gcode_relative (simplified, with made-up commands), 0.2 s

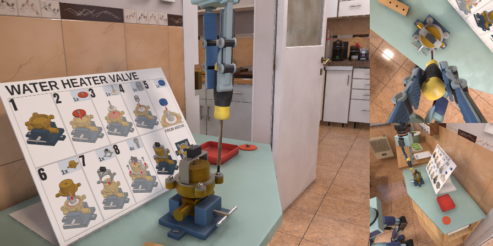R 434 203 1106, 0 0 -100, 74 -67 0, 33. Base. Camera 239 718 1157, 44 -87 -23, -90 -44 -3

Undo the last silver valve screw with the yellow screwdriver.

G91 G1 X-0.9 Y-0.4 Z0.1 A0.0 B0.0 C24.8 S23.4
